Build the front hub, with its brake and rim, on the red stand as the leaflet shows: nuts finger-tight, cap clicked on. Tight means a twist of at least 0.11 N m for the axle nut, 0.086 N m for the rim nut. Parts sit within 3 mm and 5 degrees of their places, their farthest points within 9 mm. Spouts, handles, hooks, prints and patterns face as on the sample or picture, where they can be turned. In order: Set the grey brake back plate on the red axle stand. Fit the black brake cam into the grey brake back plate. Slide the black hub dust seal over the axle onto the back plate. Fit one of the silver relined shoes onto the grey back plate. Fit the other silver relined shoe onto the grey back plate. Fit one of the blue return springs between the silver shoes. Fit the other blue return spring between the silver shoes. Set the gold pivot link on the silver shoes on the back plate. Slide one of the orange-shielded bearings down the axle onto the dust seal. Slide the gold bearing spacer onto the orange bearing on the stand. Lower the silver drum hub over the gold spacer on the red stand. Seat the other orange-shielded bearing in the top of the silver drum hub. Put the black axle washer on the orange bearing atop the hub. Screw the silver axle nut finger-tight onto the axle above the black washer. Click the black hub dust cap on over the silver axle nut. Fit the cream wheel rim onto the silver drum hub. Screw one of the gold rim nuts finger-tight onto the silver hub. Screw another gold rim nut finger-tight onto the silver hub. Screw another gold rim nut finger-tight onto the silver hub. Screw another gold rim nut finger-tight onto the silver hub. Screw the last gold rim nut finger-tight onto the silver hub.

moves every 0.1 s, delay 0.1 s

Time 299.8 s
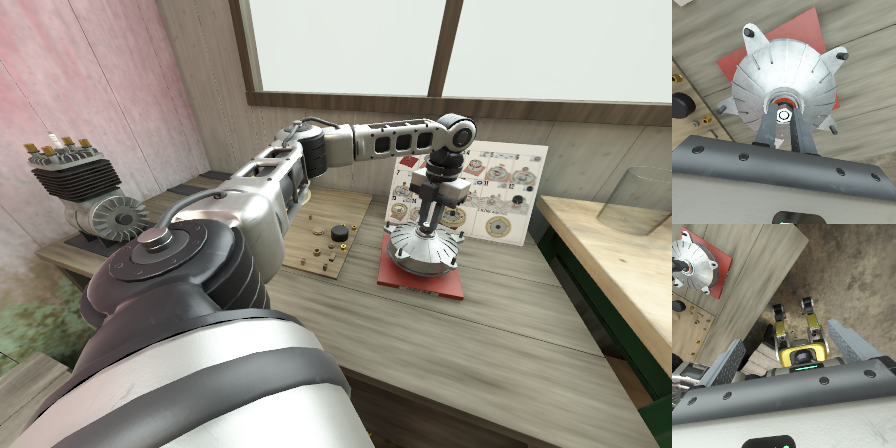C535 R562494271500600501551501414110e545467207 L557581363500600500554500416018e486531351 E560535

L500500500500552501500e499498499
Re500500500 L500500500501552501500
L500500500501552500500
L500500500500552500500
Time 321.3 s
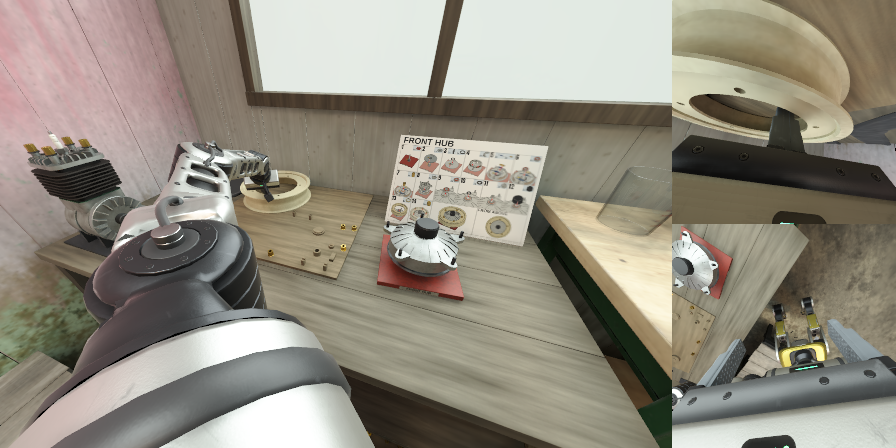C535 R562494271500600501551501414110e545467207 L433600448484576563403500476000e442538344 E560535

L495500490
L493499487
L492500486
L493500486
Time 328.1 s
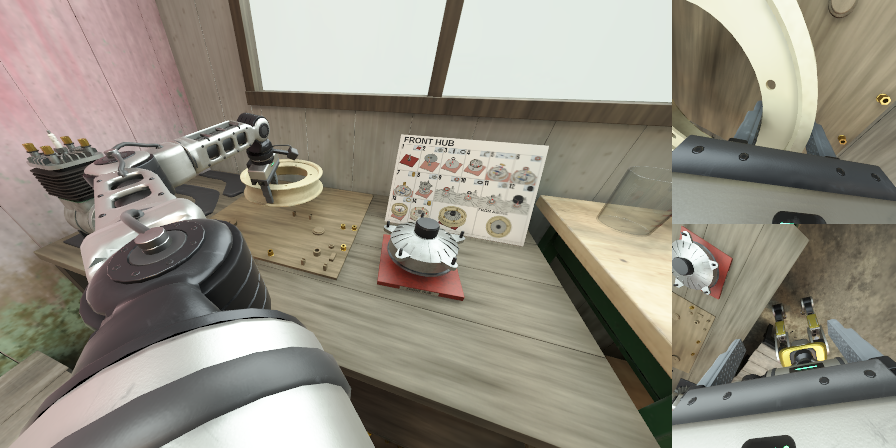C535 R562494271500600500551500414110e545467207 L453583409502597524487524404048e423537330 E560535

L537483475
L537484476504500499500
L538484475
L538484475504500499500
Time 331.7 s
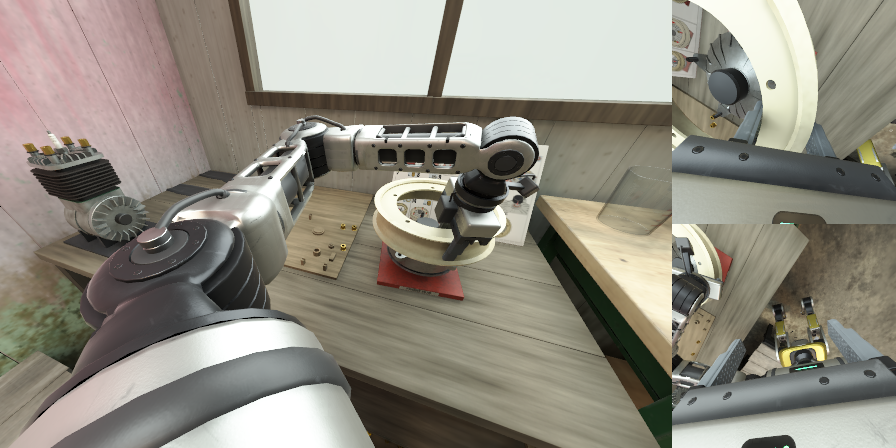C535 R562494271500600500551500414110e545467207 L556575337502596527493527404048e489531350 E560535

L499520500
L500517500e499505501
L500513500e502503500
L500510501e501502500
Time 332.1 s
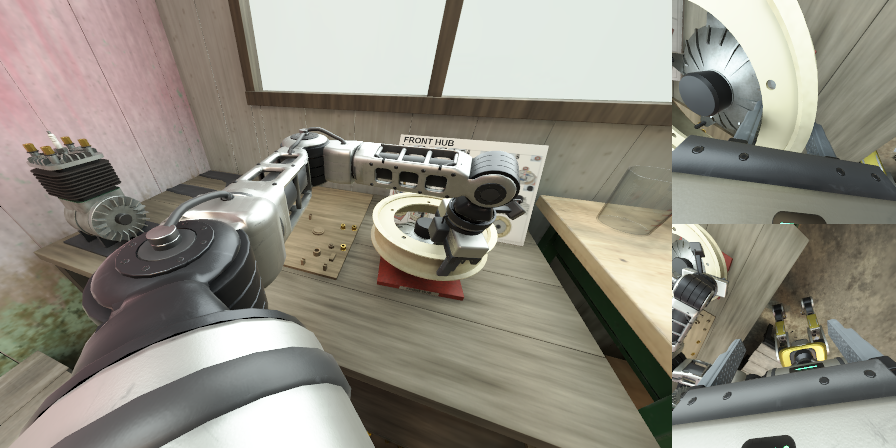C535 R562494271500600500551500414110e545467207 L556586338502596526493527404048e488535350 E560535

L499505500e501501500
L500499500e501500500
Le501499500
hold
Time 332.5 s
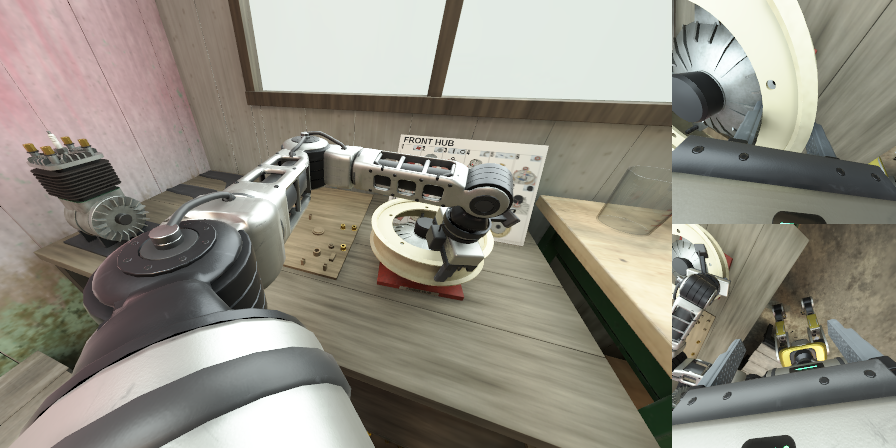C535 R562494271500600500551500414110e545467207 L555590338502596527493527404048e488536350 E560535

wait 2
L500495500505499500500
L500495501
hold
L500495501
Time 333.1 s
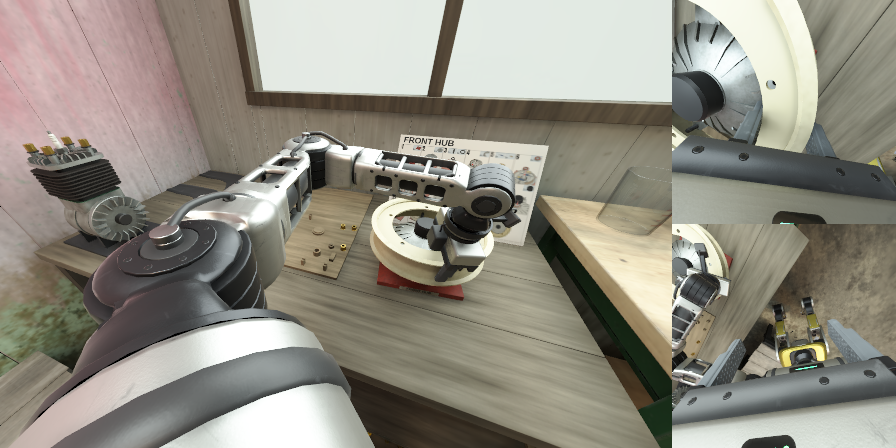C535 R562494271500600500551500414110e545466207 L555590337501596527494527404048e488536350 E560535

hold
hold
L499497499503499500500
L499498498502498500500
L499498499
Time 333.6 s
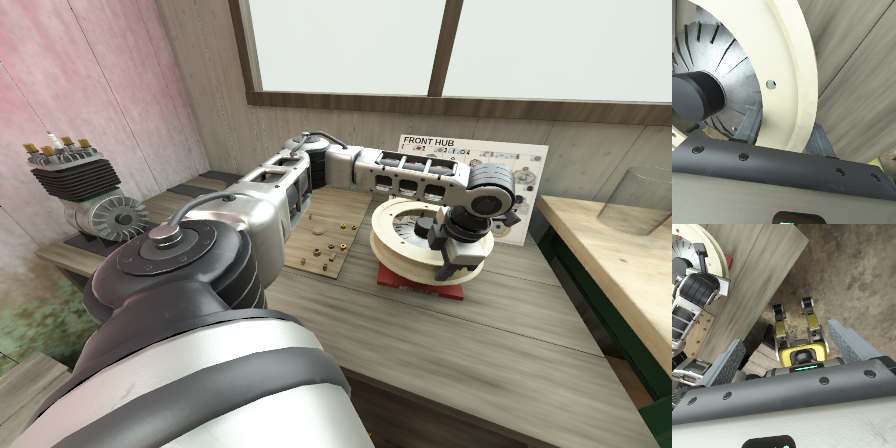C535 R562494271500600500551500414110e545467207 L555590337501596526494526404048e488536350 E560535

hold
hold
L500499500503500500500
L499501500502499501500
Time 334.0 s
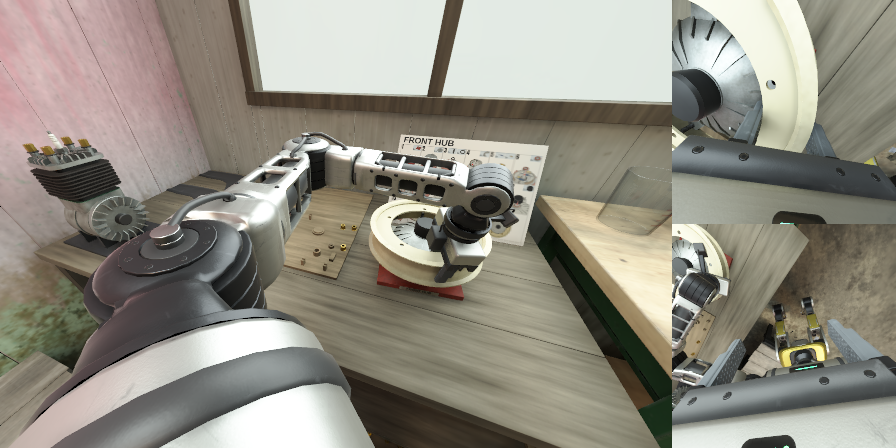C535 R562494271500600500551500414110e545467207 L555590337500597525495525403048e488536350 E560535

L499500499499499501500
L499497499497500501500
L499498499498500500500
hold
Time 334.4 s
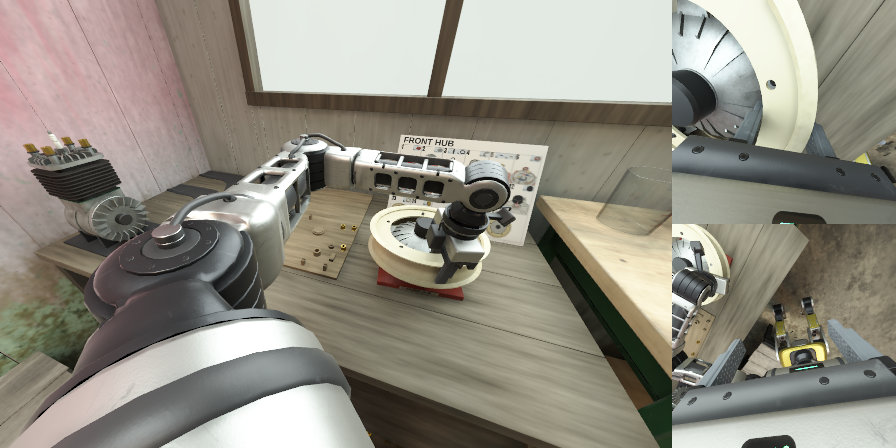C535 R562494271500600500551500414110e545466207 L555591337499598518496518402048e487537351 E560535

hold
L500498501504500501508
hold
L500498501503500500508
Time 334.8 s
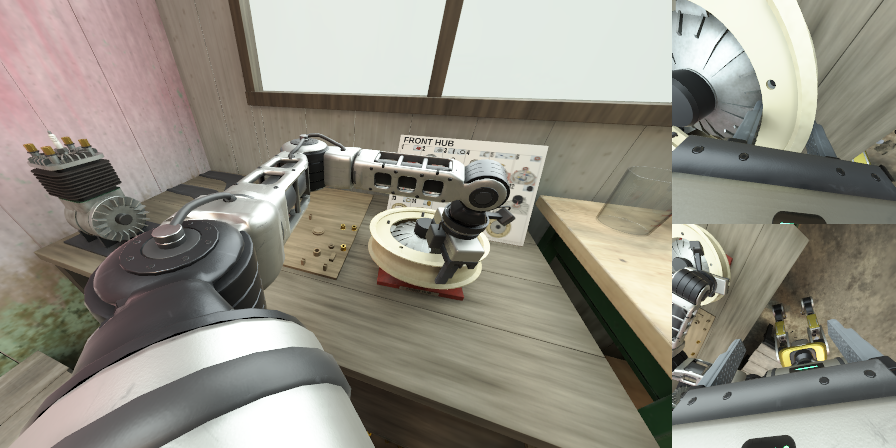C535 R562494271500600500551501414110e545467207 L555591337499599517496517402050e487537351 E560535

L499499501503500500508
hold
L499499500
hold
L499500499
hold
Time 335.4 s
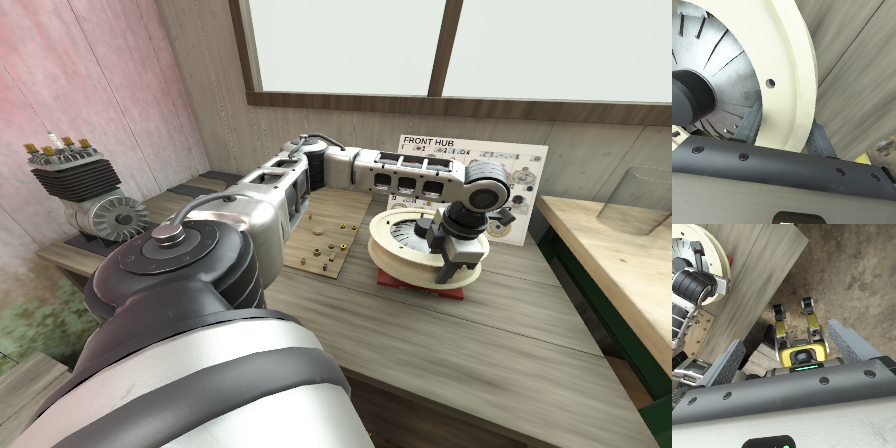C535 R562494271500600501551501414110e545467207 L555591337500598518495518402050e487537351 E560535

hold
L499500498
hold
L499500497
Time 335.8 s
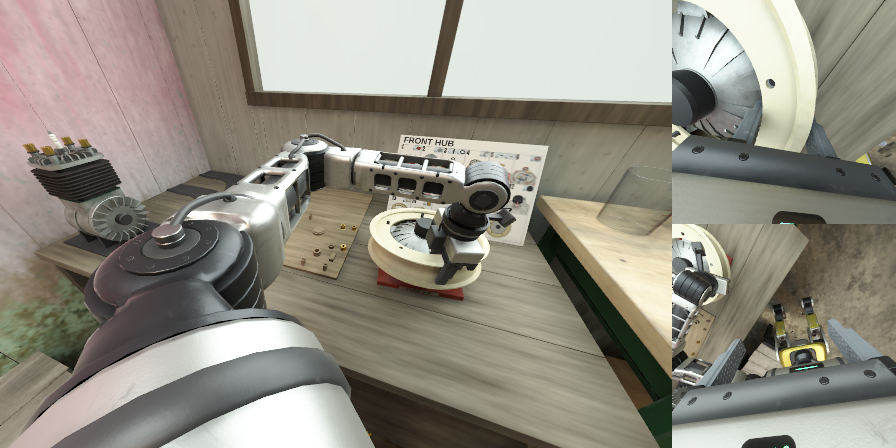C535 R562494271500600500551500414110e545466207 L555591337500598519495519402050e487537351 E560535

L499503497496500501510
L499503497496500501509
hold
L501503501
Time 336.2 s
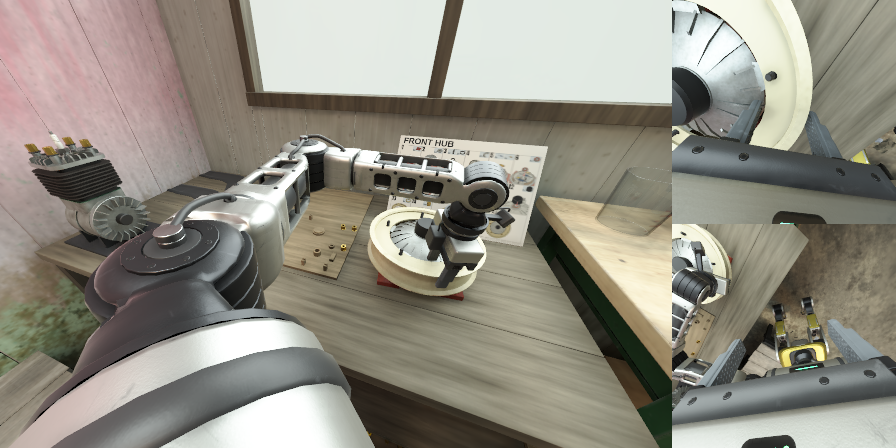C535 R562494271500600501551501414110e545467207 L555591336499599516495516401059e487537351 E560534

L501502500
L500498500
L500493499
L500493499
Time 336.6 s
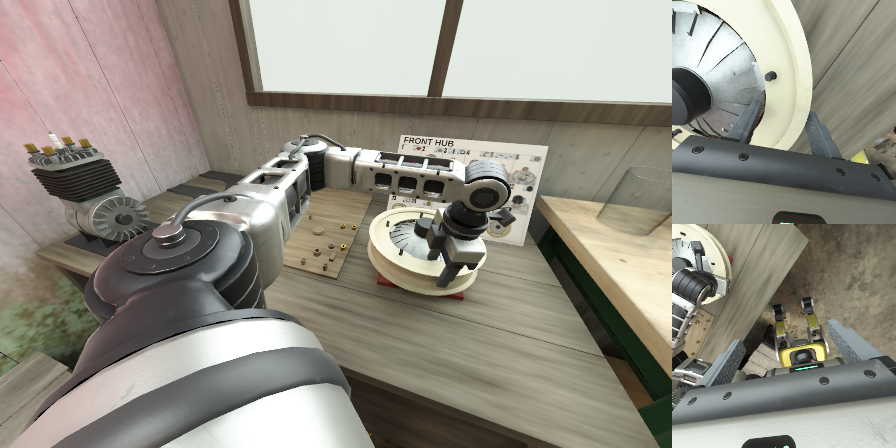C535 R562494271500600501551501414110e545466207 L555590336499599516495516401059e487537351 E560535

L501496498
hold
L500500500
L500498500
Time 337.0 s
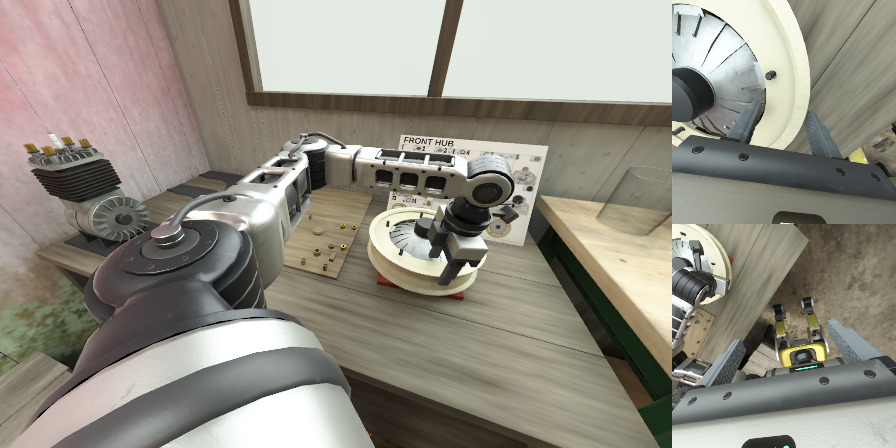C535 R562494271500600501551501414110e545467207 L555589335499599516495516401059e488537351 E560535

L500488498
L500476496e503488499
L498468497e499484500
L494467502499501500466
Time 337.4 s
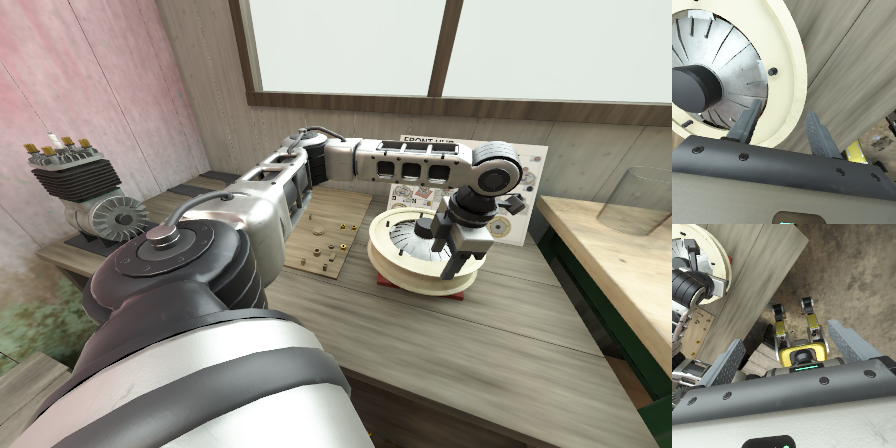C535 R562494271500600500551500414110e545467207 L555582334499599516495515401059e488535351 E560535

L480478516498503500500
L467492530497505500500
L459501537496506500500
L459505537496506501500
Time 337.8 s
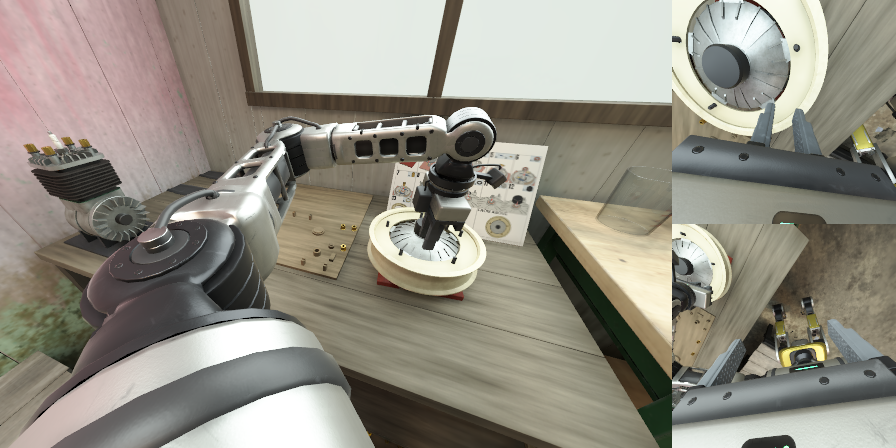C535 R562494271500600501551501414110e545467207 L545575343500599512490512401025e479531352 E560535

L459507536497506501500
L459509536497506501500
L460513535497506500500
L462518534496505500500
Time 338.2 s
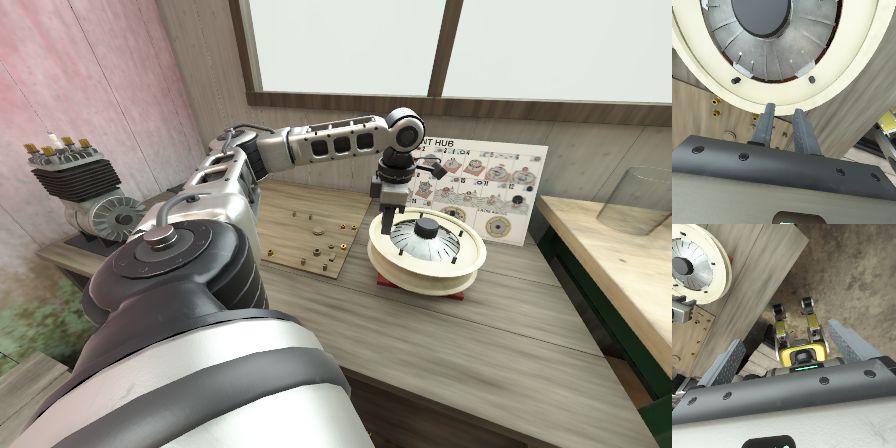C535 R562494271500600501551501414110e545467207 L530577356500600508482507402025e459534350 E560535

L465526532497505501500
L469534528498505501500
L473539523498504501500
L477538520498503501500
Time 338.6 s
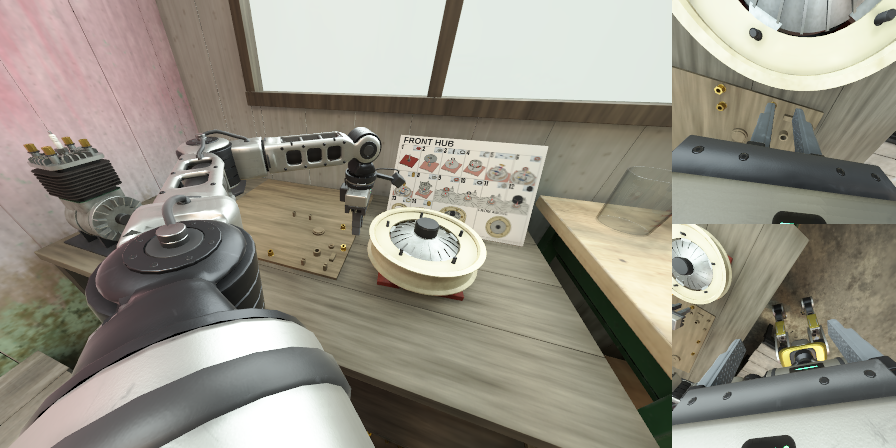C535 R562494271500600501551501414110e545467207 L513590371500600502474502403025e446535346 E560535

L483531515499503500500
L488522510500502500500
L494511505
hold
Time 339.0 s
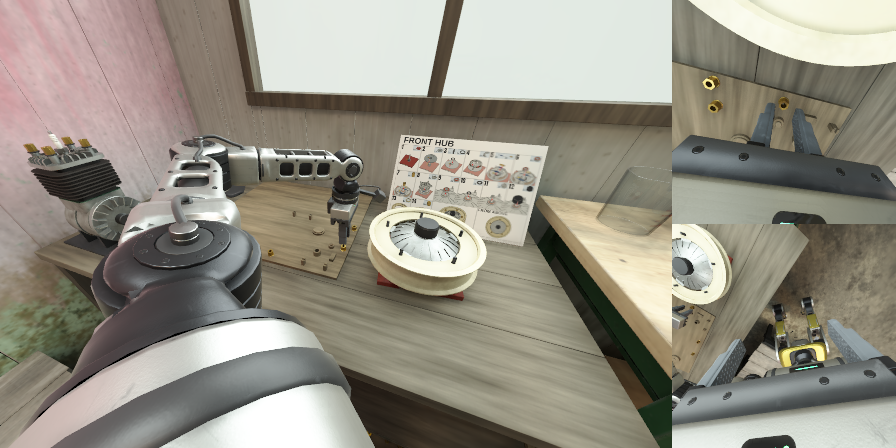C535 R562494271500600501551501414110e545467207 L507602377499600500471500404025e443536345 E560535

L500500500500500500500
hold
L500501499
L501508499
L501516499499500499500
L501518499
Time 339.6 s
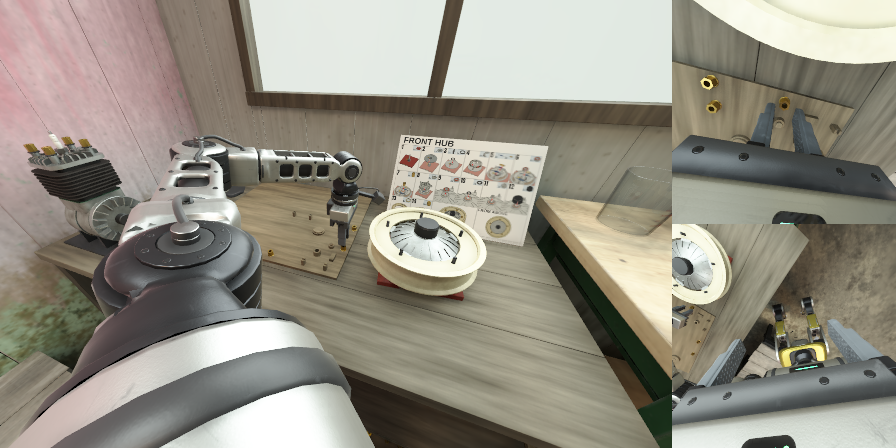C535 R562494271500600501551501414110e545467207 L507604377499600500471500404025e443536345 E560535

L500516499
L500509500
hold
hold
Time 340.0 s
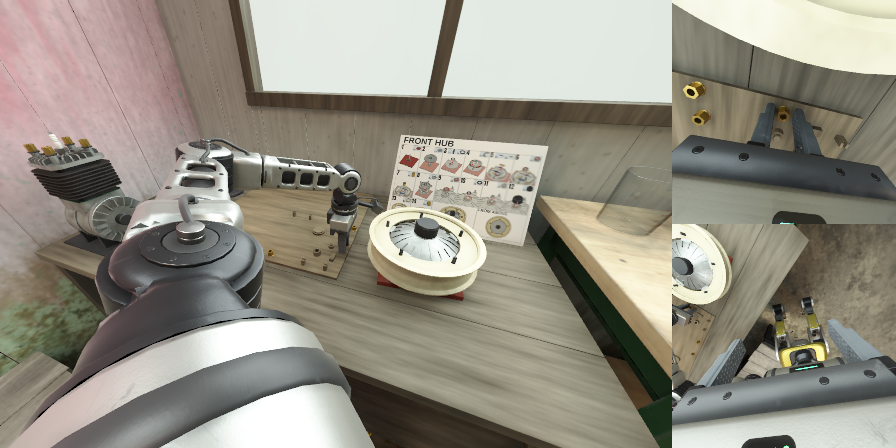C535 R562494271500600501551501414110e545467207 L507610377500600499471499404025e444537345 E560535

L500500500500500500475
hold
hold
hold
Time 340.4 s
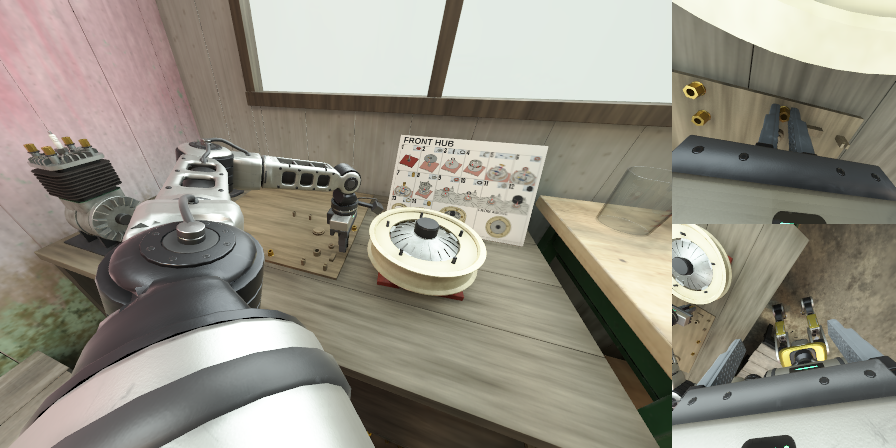C535 R562494271500600501551501414110e545467207 L507610377500600499471500404013e444537345 E560535

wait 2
L500498500
L500492500
L501485499500499500500
L503478497500497500500
L507472494500494500500
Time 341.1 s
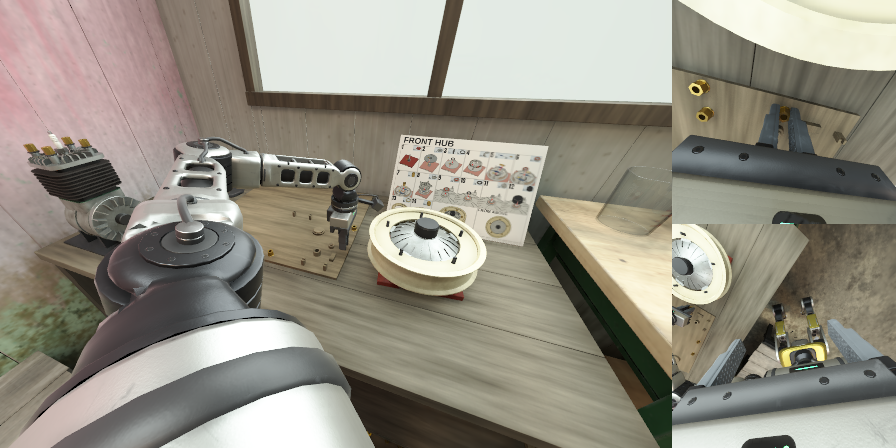C535 R562494271500600501551501414110e545467207 L507608377500600500471500404013e444537345 E560535

L513465489500489500500
L517460485500485500500
L519461483500483500500
L519466482500482501500
